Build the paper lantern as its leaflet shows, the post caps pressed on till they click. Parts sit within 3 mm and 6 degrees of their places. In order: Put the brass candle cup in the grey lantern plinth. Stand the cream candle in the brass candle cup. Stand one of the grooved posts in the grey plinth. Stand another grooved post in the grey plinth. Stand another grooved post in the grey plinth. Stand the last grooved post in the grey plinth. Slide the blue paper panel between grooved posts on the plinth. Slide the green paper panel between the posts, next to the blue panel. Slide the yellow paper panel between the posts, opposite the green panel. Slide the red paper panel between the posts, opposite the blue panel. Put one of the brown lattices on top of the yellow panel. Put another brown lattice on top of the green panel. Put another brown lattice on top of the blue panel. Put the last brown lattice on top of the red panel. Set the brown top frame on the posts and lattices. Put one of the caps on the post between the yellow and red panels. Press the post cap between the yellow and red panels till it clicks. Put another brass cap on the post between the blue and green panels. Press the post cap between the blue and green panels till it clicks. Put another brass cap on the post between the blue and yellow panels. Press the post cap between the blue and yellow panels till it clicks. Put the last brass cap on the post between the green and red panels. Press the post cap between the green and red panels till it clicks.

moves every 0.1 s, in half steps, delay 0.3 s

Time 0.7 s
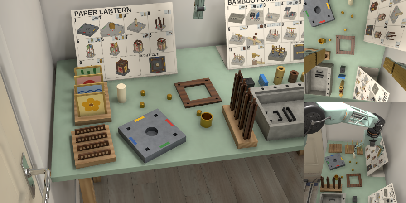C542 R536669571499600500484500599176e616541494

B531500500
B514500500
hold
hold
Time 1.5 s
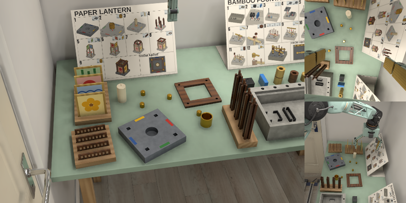C542 R516669568500600500484500599176e593541491

R513512480500506500497
R523524460500510500500
R533534446500516500481
R542546432500524500500
R548550425500532500468
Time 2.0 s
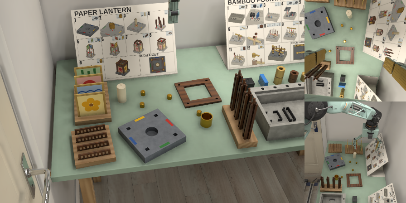C542 R517671566500600500486500599176e594540490

R549554419498536500500
R549556419498540500460
R548560423498542500470
R548560425498542498461
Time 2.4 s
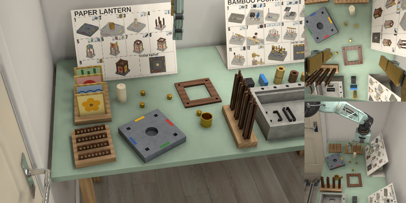C542 R524678555500600501500499600154e599534482

R545564426497542497500
R543568426496542499475
R543570430498542500500
R542572432498540500500
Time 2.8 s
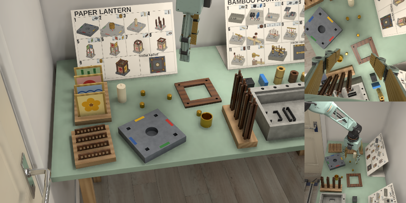C542 R535692536499600502534499594093e602530476

R539578437496536499500
R538582443496532499500
R529584453498528500500
R523582462498522500500
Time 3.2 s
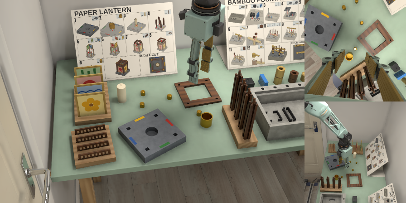C542 R544708521499600501561499579069e600530474

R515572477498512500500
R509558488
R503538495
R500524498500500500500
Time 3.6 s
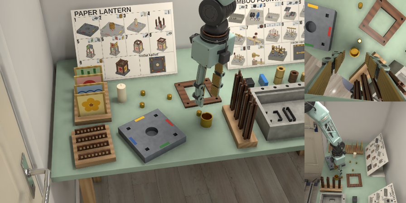C542 R551726510500600501576500565069e592535477

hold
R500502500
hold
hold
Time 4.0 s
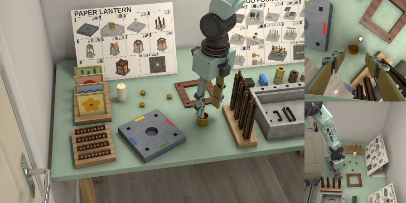C542 R552735509500600500577500563069e586541482

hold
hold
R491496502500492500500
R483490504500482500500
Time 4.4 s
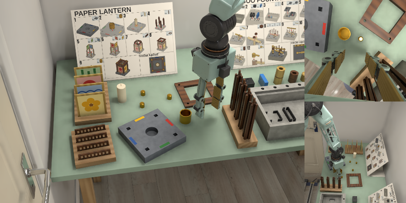C542 R552735509500600500578500563069e586541482

R470486507500468500500
R463486510500452500500
R459488511500440500500
R456488513500436500500
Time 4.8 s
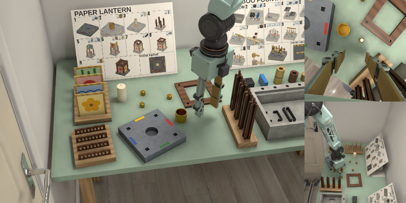C542 R550734509500600500574500568069e586541481

R457492511500440500500
R461498510500448500500
R467508509500462502500
R474518506500476502500
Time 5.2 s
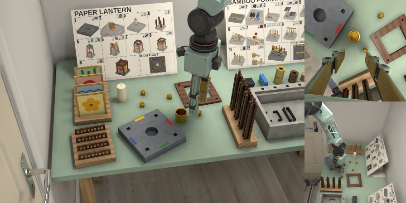C542 R543732511500600500546500589069e584541480

R485522503
R496520501502498502500
hold
R500504500
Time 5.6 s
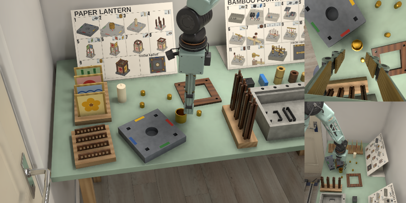C542 R534733513501600499511500599069e580545481

hold
R500500500
hold
hold
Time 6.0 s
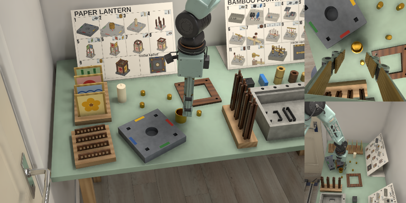C542 R534735514500600500510500599069e578546482

hold
R502500500
hold
hold
hold
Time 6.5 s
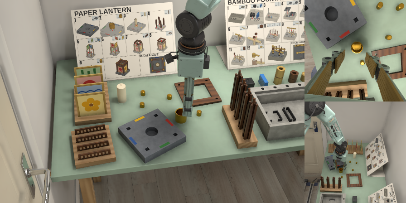C542 R534735513500600500510500599069e578546482

R491502502
R483506504
R474516506
R472524508
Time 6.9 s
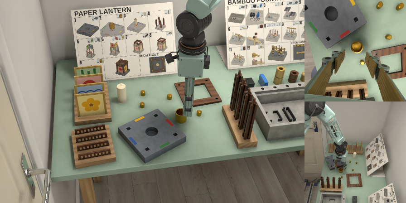C542 R534735514500600500510500599069e578546482

R480534506
R494538501
R500528500
R500518500
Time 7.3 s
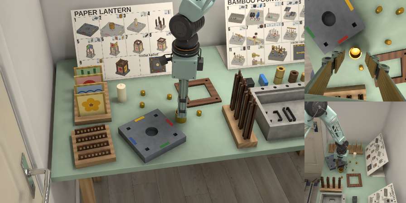C542 R529739515501600500511500599069e574550483

hold
R500502500
hold
R500500500500500500461
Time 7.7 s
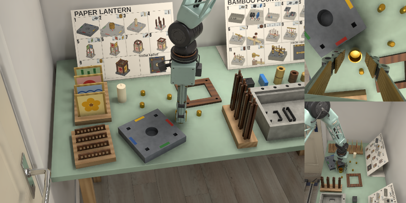C542 R528745515500600500510500599069e571554485

hold
hold
hold
hold
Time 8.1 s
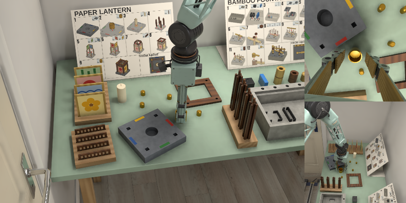C542 R528745515500600500510500599069e571554486

hold
hold
hold
R500488500
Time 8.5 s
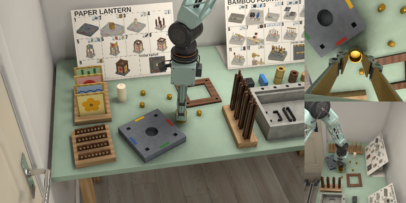C542 R528745515500600500510500599043e571554486

R498474500
R492452492
R481436483
R460430466
R441438452
R427460441
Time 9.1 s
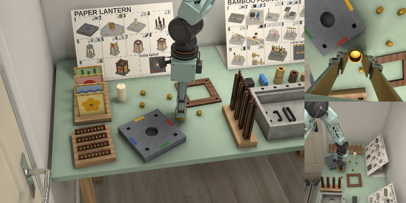C542 R528740514500600500511500599043e573551483

R422478435
R424500436
R431516443
R450532460
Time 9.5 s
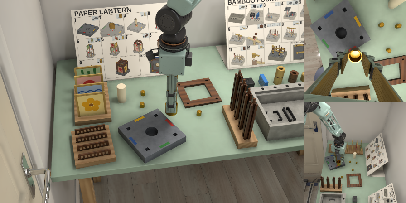C542 R517727505501600501511499599043e574545472

R471538475
R488534489
R497524497
hold
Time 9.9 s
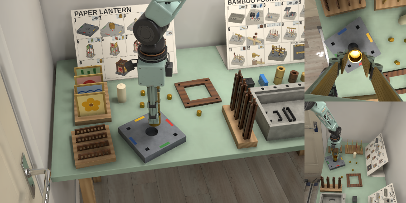C542 R503729494502600501510499599043e564549465

hold
R502500500
hold
hold
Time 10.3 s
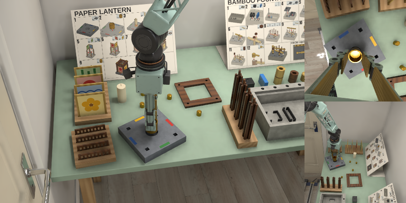C542 R501735492500600500510500599043e561552465

R500498500
R500502500
R500510500
R500516502
R500518500
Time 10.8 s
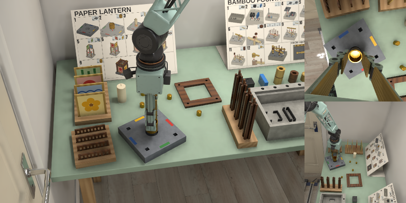C542 R501735492500600500510500599043e561552466

R500518500
R500522500
R500522500
R500518500
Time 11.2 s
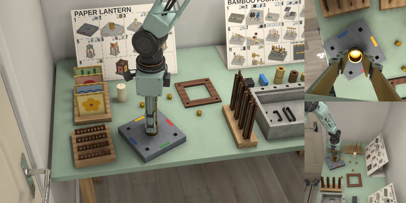C542 R501738492500600500510500599043e560554466

R500510500
hold
hold
R500502500500500500513
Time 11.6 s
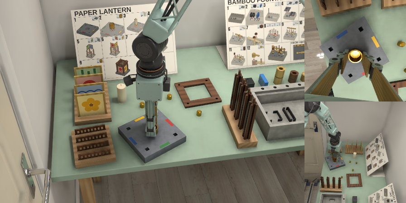C542 R501742492500600500510500599043e557557467

hold
hold
hold
hold
hold
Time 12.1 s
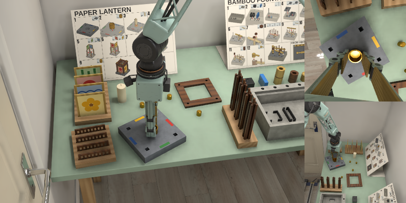C542 R501742492500600500510500599043e557557468

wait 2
R500488500
R500474502
R496456507
R490446518
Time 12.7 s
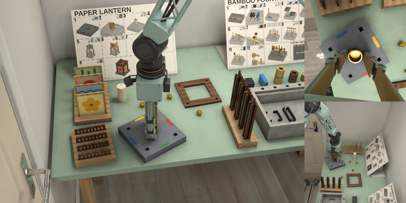C542 R501743492500600500510500599056e557557468

R474440543
R462442567500500500503
R452454586500500500503
R447464589
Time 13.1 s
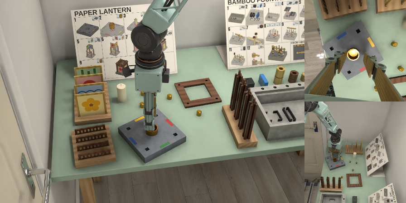C542 R499733495500600500510500599056e561553466

R444474592
R443480596
R443484598
R443492596
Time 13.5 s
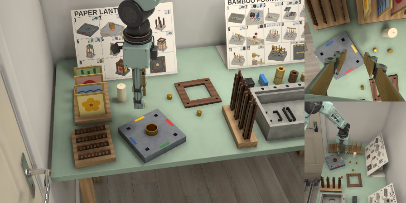C542 R491723510500600500510500599059e563554473

R450502587
R456510578
R466522558
R477530538
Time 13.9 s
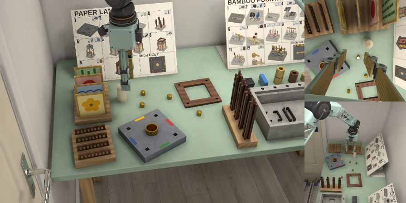C542 R478719532501600499510501599059e559563483

R488530516
R497524505
R500512500
hold
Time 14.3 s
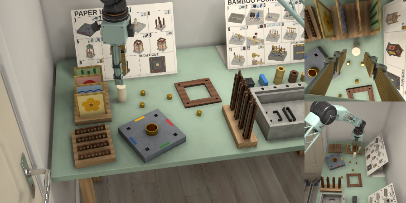C542 R472723542501600499510501599059e554573490

hold
R500502500500500500500
R500502500
R500502500
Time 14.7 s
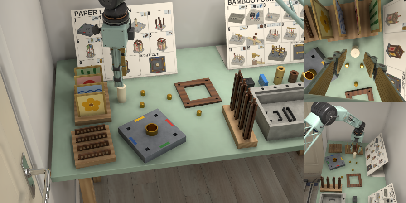C542 R471726543500600500510500599059e553575491

R500508500
R500520500
R500536500
R500544500
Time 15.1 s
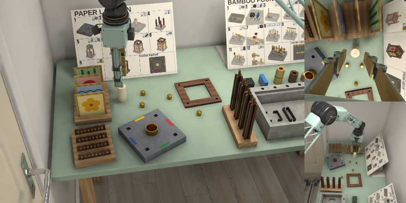C542 R471726543500600500510500599059e553575491

R500544500
R500536500
R500524500
R500516500
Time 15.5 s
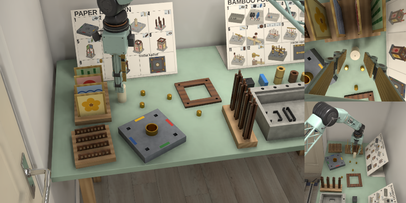C542 R471734543500600500510500599059e551578492

hold
hold
hold
R500500500500500500462
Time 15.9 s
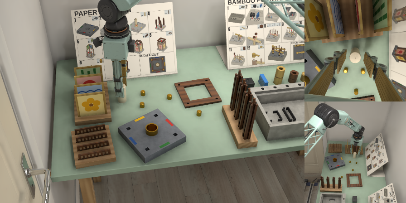C542 R471739543500600500510500599059e550581493

hold
hold
hold
hold
hold
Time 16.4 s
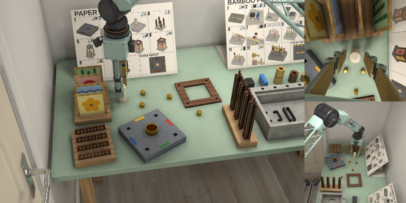C542 R471739543500600500510500599054e550581493

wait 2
R500490500
R501476496
R510458482
R521448464
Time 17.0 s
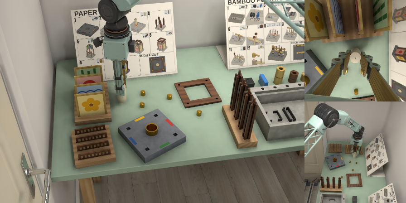C542 R471739543500600500510500599033e550581493

R533442444
R543446428
R550456417
R550464413
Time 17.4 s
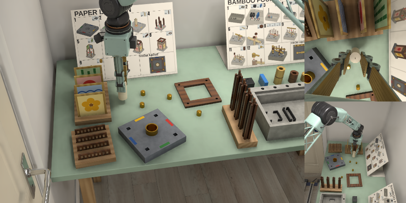C542 R473731539499600500510500599033e553574490

R553472411
R553476411
R553482410
R553488411
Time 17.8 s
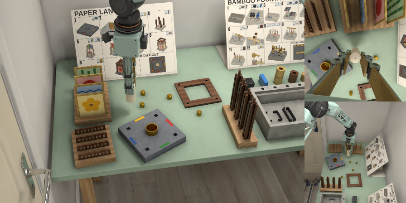C542 R483722523498600502510499599033e561558478

R549498421
R540508433
R529520451
R517528469
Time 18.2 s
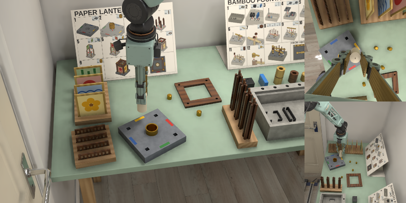C542 R494718504498600502510499599033e568547467

R507526487
R503520497
R500510500
R500504500
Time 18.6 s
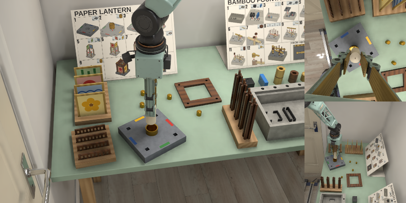C542 R501721493499600501510499599033e569545462

R500500500
hold
R500502500
R500506500
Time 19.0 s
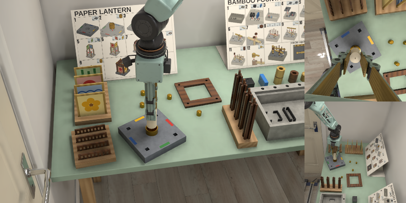C542 R501724492500600500510500599033e567546463

R500512500
R500516500
R500518500
R500522500
R500526500
